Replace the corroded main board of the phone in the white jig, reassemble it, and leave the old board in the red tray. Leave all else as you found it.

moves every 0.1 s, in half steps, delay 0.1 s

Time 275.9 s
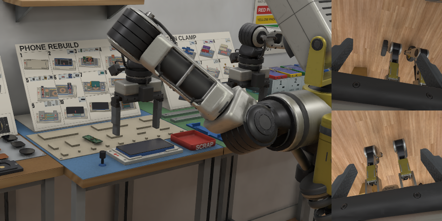C517 R563611615500600500580500560110e624565651 L490616582500600500580500560110e489544512

hold
B504500501
B515500502
B530500505
B543500507
B551500508
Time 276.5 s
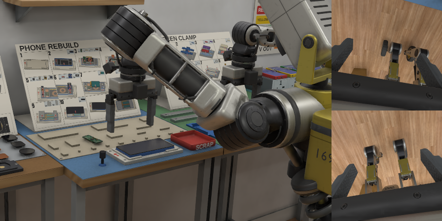C517 R557611621500600500580500561110e620565656 L484616587500600500580500561110e486544516

B556501509
B557501509
B554500509
B546500507
B535500505
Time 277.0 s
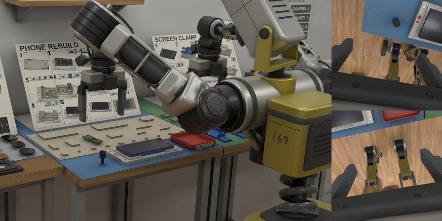C517 R535611644500600500578500563110e597565681 L463616608500600500577500563110e468544536

B521500504
hold
hold
hold
hold
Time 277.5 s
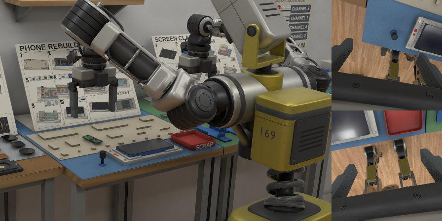C517 R530611649500600500577500564110e589565689 L459616612500600500577500564110e462544543

hold
hold
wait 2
L495498496
L490496490501498502500
L485494487
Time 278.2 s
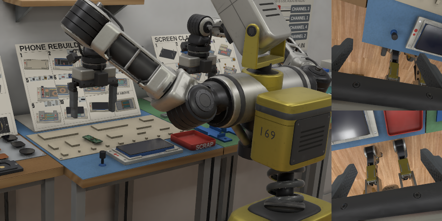C517 R530611649500600500577500564110e589565689 L458616612500600500577500564110e462544542

L480492480501498502500e506498478
L473490475502498503500e508496471
L470488468502496503500e508500464
L466488463502496503500e508502461
L466490458502496503500e509506455
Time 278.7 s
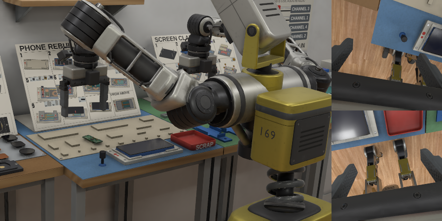C517 R530611649500600500577500564110e589565689 L452613606498600502575500566110e463544535

L465490454504496502500e509510450
L467492450506498501500e510514447
L467496447506498501500e511520446
L471502446506498501500e511526446
L475508448506500498500e509532446
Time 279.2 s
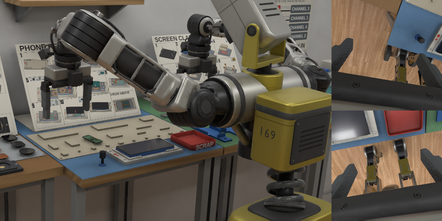C517 R530611649500600500577500564110e589566689 L442611593497600507573498568110e466548521

L482512451508504494500e508536448
L486518455508506494500e508542451
L492526463508508494500e504548456
L498532471510512493500e501556462
L505534481511516491500e497560470
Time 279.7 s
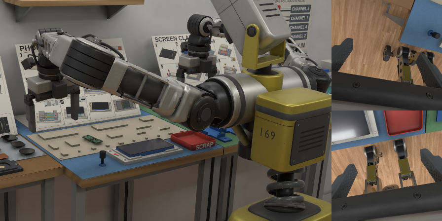C517 R530611649500600500577500564110e589566689 L437615580502599515576489565110e467560507

L511538491511520491500e495562476
L515540503511524491500e489564489
L519540515510528493500e485566497
L524536525511530494500e482562506
L530534535512534496500e478556517
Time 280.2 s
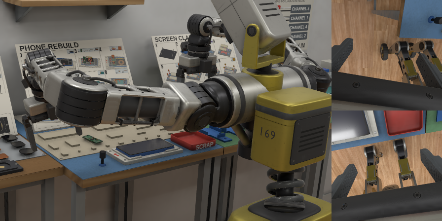C517 R530611649500600500577500564110e589565689 L441626579514596524586476545110e465577501

L533530543510538497500
L534524547509540498500
Re500500500 L535518552508542501500e472540539
L536514553508544504500e471524545
L539510558509550508500e471518550
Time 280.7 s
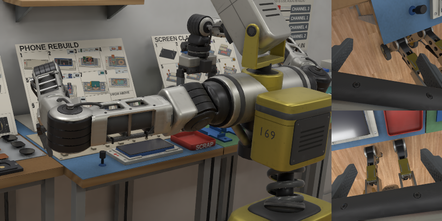C517 R530611650500600500577500564110e589565689 L449633590526593526595471511110e459592509

L537506552505546509500e471512558
L534502544501544512500e474504555
L530498542503542513500e477494553
L528496539501540514500e480492553
L523494533499540516500e482484549
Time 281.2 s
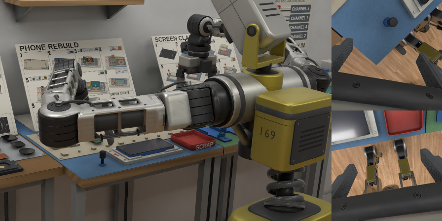C517 R530611649500600500577500564110e589565689 L459635604527595518592481466110e451594524

L519492528498538517500e485476547
L514490525498534517500e488476547
Re500498500 L511492521495530516500e492474542
L508492517495526516500e494474535
L505490514497524515500e497472532
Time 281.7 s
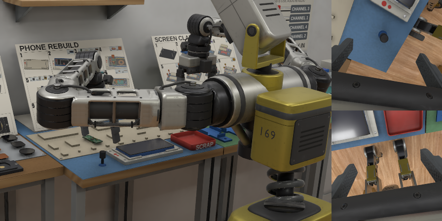C517 R530611649500600500577500564110e589565689 L464633612516598508577493437110e448588537

L503492510495522514500e498476527
L502492509494518512500e499476521
L499492506496514511500e501476517
L500494503497512510500e501484514
L500496503498510507500
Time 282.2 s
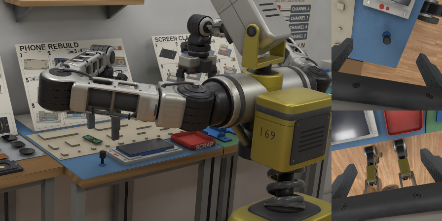C517 R530611650500600500577500564110e589565689 L465630615504600501564499423110e447581544

hold
L498498501
L500498500500500500500
hold
hold
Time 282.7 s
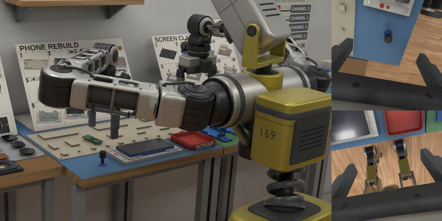C517 R530611649500600500577500564110e589565689 L465630615500600500560500420110e447580545

R510510513500520500460
R518520527500540500460
R525526536500552500460
R527528542500558500460
R528530544500562500460
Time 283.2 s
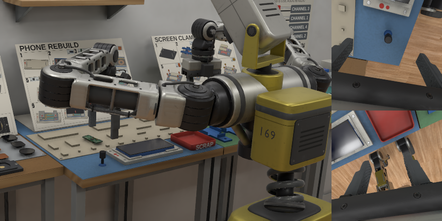C517 R534615656500600500593500537041e595567691 L465630615500600500560500420110e447580546

R529532541500564500484
R529532541500564500500e546510505
R528530544500562500500e547508502
R528530544500562500500
R530530542500562500500
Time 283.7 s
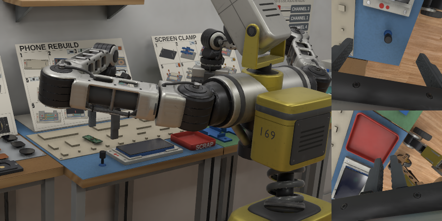C517 R542624668500600500597500476014e609571693 L465630615501600500560500420110e447580545

R530530542500562500500
R530530542502562499500
R526530541502560499500
R524526537500554500500
R514516522500532500500
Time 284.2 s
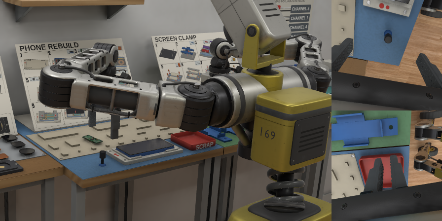C517 R550633679500600500567500426014e620576693 L465630615501600500560500420110e447580545

R505506506500510500500
hold
hold
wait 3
R500498497
hold
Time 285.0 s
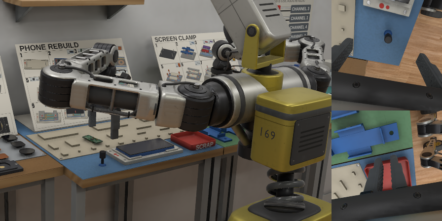C517 R551634681500600500560500420014e623578692 L465630615500600500560500420110e447580546

hold
hold
L500524497500500500460
L500548497500500503460e498512494
L499564496500500503460e499516498
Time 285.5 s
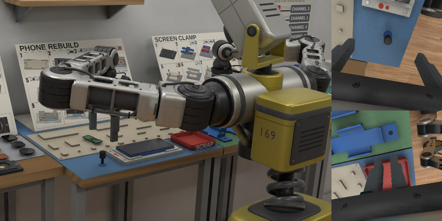C517 R551634681500600500560500420014e623578692 L465633615500600500560500420089e447581545

L501568494500500500460e499524498
L500560497500500500462e499520498
Re502494499 L500542500
L500522500
hold
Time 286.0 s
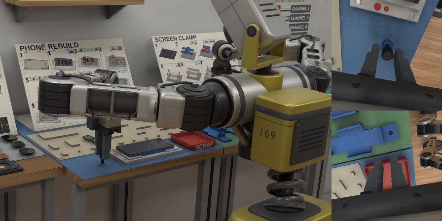C517 R551634681500600500560500420014e623577692 L465648614499600500560500420027e447585545

hold
L500498500500500500473
hold
hold
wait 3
L500482500
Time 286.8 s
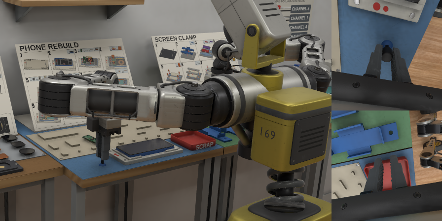C517 R551634681500600500560500420014e623577692 L465648614499600500560500420017e447586545

L502462503
L521452514
L541452527
L560470539
L573490550
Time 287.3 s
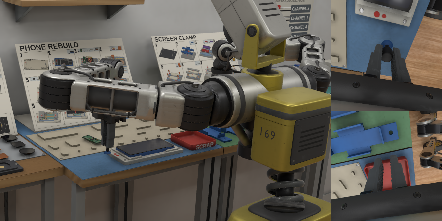C517 R551634681500600500560500420014e623577692 L470639617499600500560500420017e447582549

L579500553
L579500553e516490583
L576500550e521490580
L572502548e523492573
L559506538
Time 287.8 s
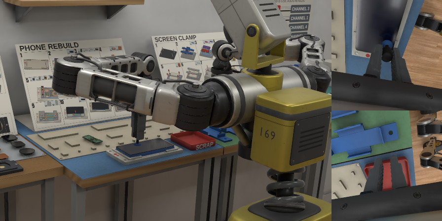C517 R551634681500600500560500420014e623577692 L491638631499600499560500420017e451580572

L541508527
L521506514
L506502505
hold
hold
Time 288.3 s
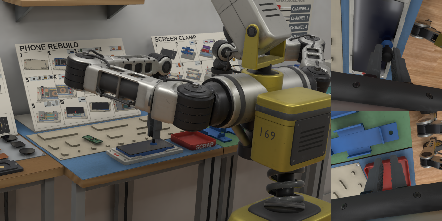C517 R551634681500600500560500420014e623577692 L500639638499600500560500420017e455580582

L500510500
L499522498502500499500
L499526498
L500522500
L500504500
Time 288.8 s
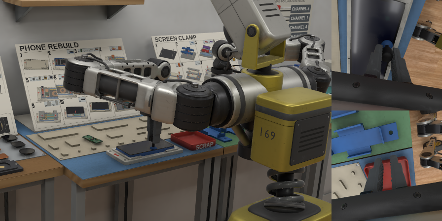C517 R551634680500600500560500420014e623577692 L500642637500600501560501420017e454582582

L498492504
L488478524
L477464548
L463476574
L456494587
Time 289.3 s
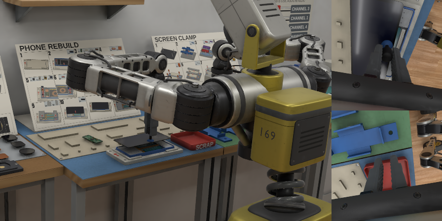C517 R551634681500600500560500420014e623577692 L497638645500600500560500420017e456581584

L452502592e532502551
L455506590e537504555
L470520563e529510541
L483534533
L493524513
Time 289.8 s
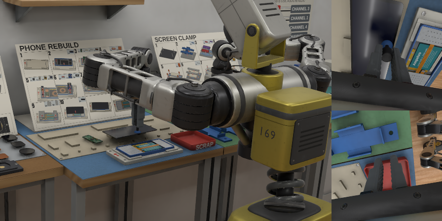C517 R551634681500600500560500420014e623577692 L487641666500600500560500420017e464582597

L498508504
hold
hold
L500508500499504498500
L499514498497508500500
L499516498
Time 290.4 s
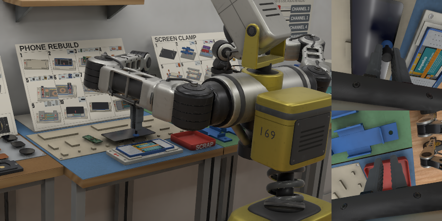C517 R551634681500600500560500420014e623577692 L486644667500600500559500419017e465584598

L500514500499502498500
L498512501490500493500
L498514504479500486500
L496514505474500479500
L496514505475500481500
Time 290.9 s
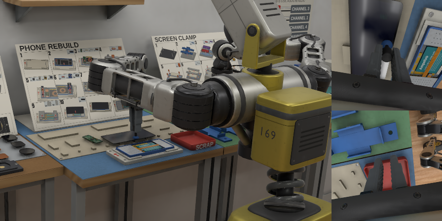C517 R552634680500600500560500420014e623576692 L485645667505600492557490418017e468586601

L497502502486500488500
L500490500495500496500
L500488500
hold
hold
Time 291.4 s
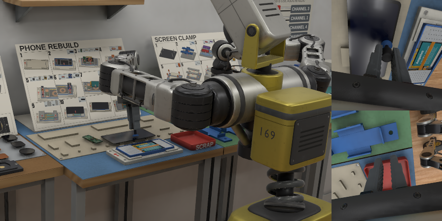C517 R551634681500600500560500420014e623577692 L485644668514597481555476420017e473588607

hold
L505482496
L511468491
L529472475505498504500
L547484459512496509500e455478454
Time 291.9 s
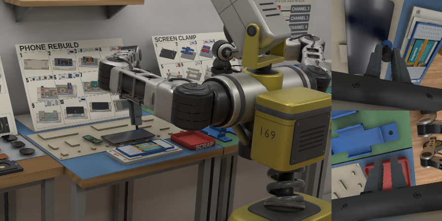C517 R551634681500600500560500420014e623576692 L487639666514597481556477420017e473586606

R500500500 L558492448516496511500e456478453
L566496442516498511500e466482458
L567500443514498512500e477486470
L563502447513496510500e487484480
L550508457509496505500e493490488
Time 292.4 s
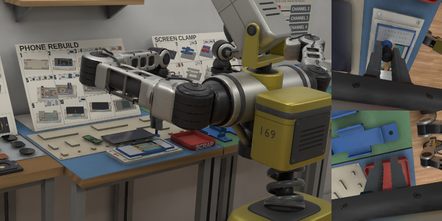C517 R551634681500600500560500420014e623576692 L504638652503600496560495420017e462581594

L534514469505498504500e496502495
L519510485
L506504495
L502500499
hold
hold
